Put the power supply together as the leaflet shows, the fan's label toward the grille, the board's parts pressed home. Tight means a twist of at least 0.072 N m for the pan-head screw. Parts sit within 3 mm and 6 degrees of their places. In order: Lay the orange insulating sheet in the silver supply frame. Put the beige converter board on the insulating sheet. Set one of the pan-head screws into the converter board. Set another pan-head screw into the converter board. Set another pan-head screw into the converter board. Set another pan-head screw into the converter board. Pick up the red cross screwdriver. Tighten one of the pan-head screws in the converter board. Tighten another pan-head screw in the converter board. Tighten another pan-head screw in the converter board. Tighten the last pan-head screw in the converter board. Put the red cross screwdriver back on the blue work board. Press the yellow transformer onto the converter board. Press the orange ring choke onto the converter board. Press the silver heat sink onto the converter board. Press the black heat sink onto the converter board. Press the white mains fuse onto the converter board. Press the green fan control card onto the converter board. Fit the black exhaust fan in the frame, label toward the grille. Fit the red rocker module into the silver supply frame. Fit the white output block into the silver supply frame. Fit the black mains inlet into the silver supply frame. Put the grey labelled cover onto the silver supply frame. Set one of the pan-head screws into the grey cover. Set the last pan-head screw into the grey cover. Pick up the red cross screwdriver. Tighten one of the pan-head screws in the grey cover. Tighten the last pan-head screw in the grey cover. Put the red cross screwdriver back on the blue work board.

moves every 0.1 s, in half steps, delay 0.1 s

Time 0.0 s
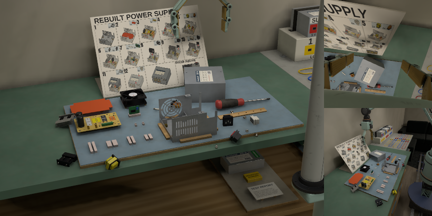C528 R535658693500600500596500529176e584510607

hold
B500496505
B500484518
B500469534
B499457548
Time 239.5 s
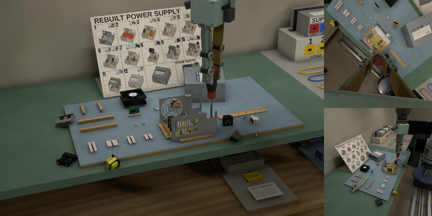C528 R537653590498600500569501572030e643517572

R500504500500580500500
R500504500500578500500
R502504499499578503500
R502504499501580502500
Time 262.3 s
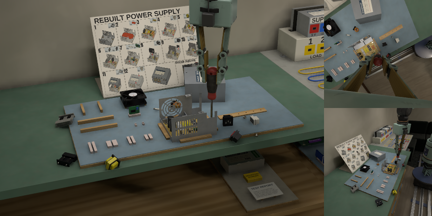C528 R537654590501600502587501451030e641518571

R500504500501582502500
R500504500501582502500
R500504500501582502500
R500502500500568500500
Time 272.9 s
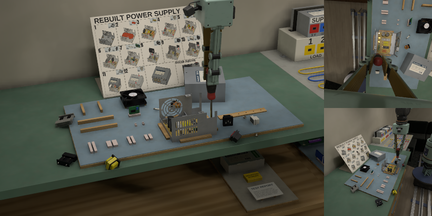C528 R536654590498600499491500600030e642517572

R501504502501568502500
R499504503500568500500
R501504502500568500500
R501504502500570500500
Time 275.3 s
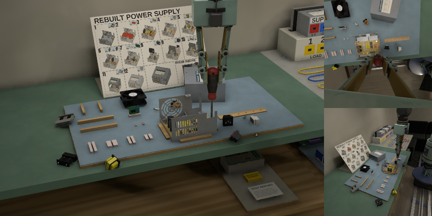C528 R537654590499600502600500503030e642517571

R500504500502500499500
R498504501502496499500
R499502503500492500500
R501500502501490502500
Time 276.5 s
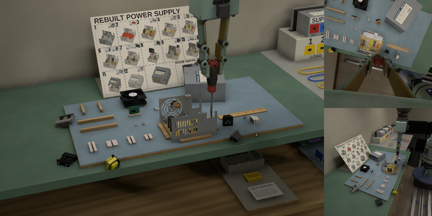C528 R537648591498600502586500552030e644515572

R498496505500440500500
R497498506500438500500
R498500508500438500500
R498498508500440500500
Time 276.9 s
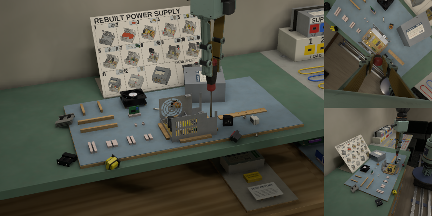C528 R536648593498600501553500585030e644515573

R498500508500440500500
R498500505500440500500
R498500508500438500500
R498498508500438500500
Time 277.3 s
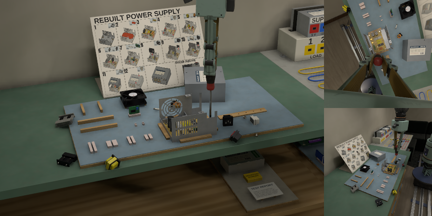C528 R536648594498600500508500600030e644516574

R498500508500440500500
R498502508500440500500
R499502510500438500500
R499500510500438500500
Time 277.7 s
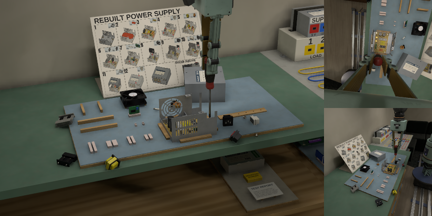C528 R535648596498600499462501592030e643517576

R496500509501440502500
R496500509501440502500
R498502508502440499500
R498502508502438499500
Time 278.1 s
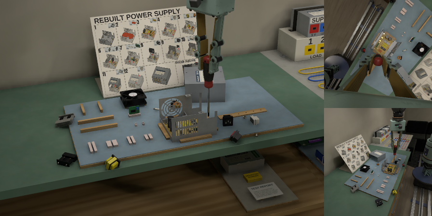C528 R535648599499600498424500565030e642518577

R498502508500438500500
R499500510500440500500
R497500511500440500500
R496502509500440500500
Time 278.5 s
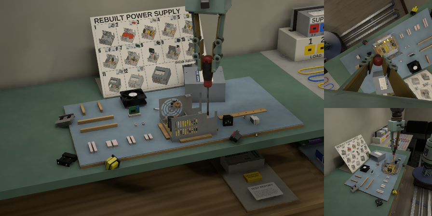C528 R534648600500600498403500523030e641519578

R497502511500440500500
R499502510500438500500
R497502511500438500500
R497502511500440500500
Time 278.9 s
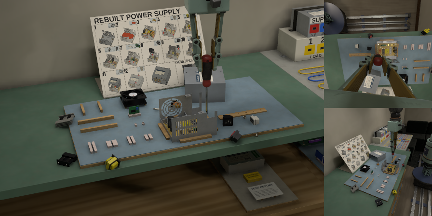C528 R534649603501600498403500476030e640521580

R497502511500440500500
R497500511500438500500
R497500511500442500500
R497500511500446500500
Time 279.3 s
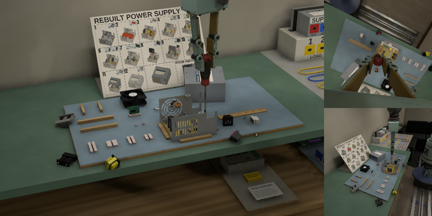C528 R533649605502600498424500436030e638522581

R496500509501460502500
R498500505503474501500
R499498503
R500498500500496500500
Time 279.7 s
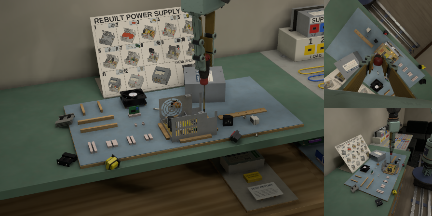C528 R532649607502600500439501420030e638523581

hold
R500500500
hold
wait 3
R497506502
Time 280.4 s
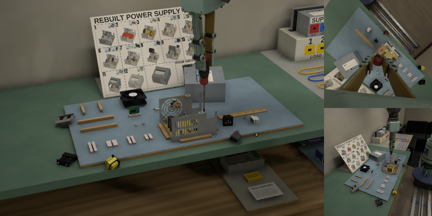C528 R533649607502600499440501420030e638523581

R495514503
R495516503
R498510501
R500510500
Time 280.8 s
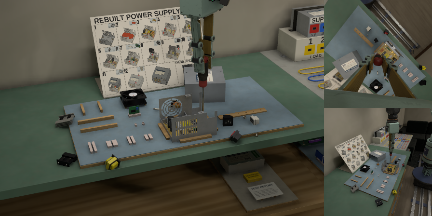C528 R532652607502600499440501420030e636524582

R502512499500506500500
R500508500500536500500
R497504499500566500500
R497504499500578500500
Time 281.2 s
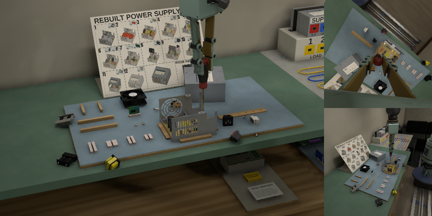C528 R532653607502600499421501439030e636525582

R498504501500582500500
R498504501498582501500
R498504501498582501500
R498504501500582500500
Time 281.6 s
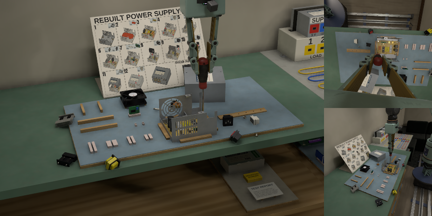C528 R531653607501600497400501496030e637524582

R498504501500582500500
R498504501498580501500
R499504503498580501500
R498504501498580501500
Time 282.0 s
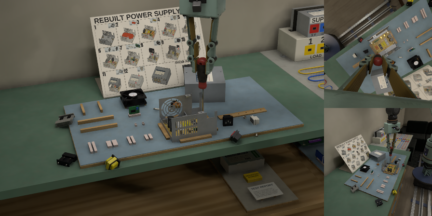C528 R531653608499600498416501555030e637524582

R498504501500578500500
R498504501501578502500
R501504502499580503500
R500504504499580503500
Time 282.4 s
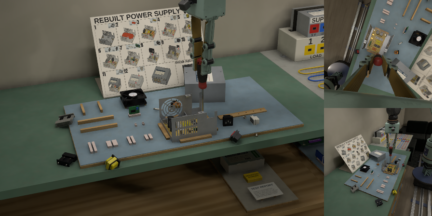C528 R531653608498600499462500593030e638523582

R499504503498578501500
R499504503500578500500
R501504502501580502500
R501504502501580502500
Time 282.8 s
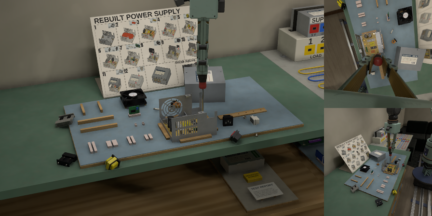C528 R531653608498600500521500598030e638523582

R501504502501580502500
R501504502500578500500
R501504502501578502500
R501504502501580502500
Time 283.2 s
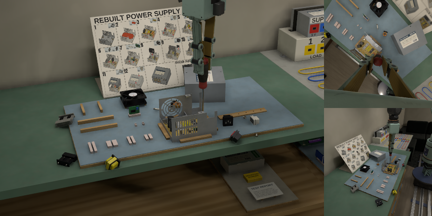C528 R531653608498600502573500569030e638522581

R500504500501580502500
R500504500501578502500
R500504500501578502500
R503504501501580502500
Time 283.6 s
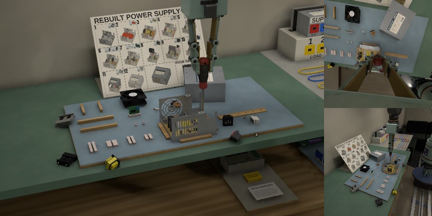C528 R532653608500600503599500515030e638523581

R501504502501580502500
R500504500501580502500
R500504500500580500500
R502504499501578502500
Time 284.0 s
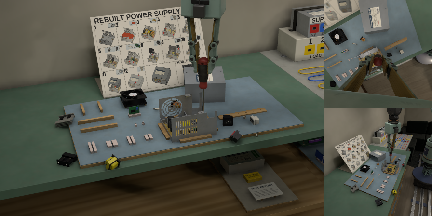C528 R532653608501600502590500456030e637524581

R502504499501578502500
R501504497501580502500
R499504498500582500500
R500502500500570500500
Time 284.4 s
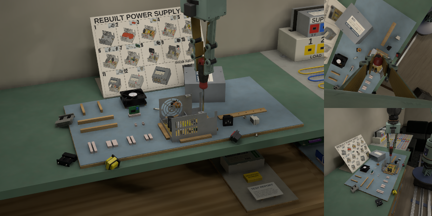C528 R532653608502600502548500412030e636524581

R500494500500538500500
R500488500500498500500
R501490502500456500500
R499496503500428500500
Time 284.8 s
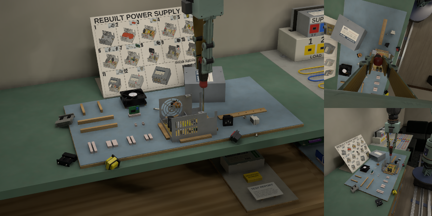C528 R532652608502600502547500412030e637524581

R499500503500420500500
R498498501500420500500
R498498501500422500500
R501500502500422500500
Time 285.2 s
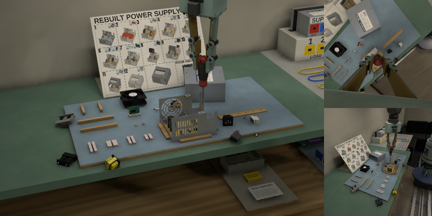C528 R532652608501600503589500455030e638523581

R501500502500422500500
R498498501500422500500
R498498501500422500500
R498500501500422500500
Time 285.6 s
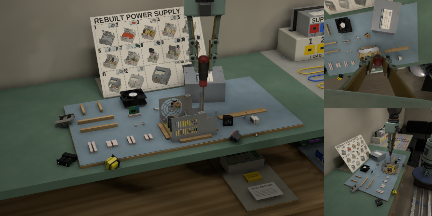C528 R532652608500600503599500514030e638522581

R498500501500422500500
R497498499500422500500
R497498499500422500500
R498500501500422500500
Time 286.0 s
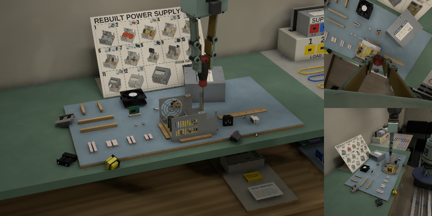C528 R531651608498600502574500568030e639522581

R498502501500422500500
R499500498500422500500
R499498498500422500500
R499498498500422500500
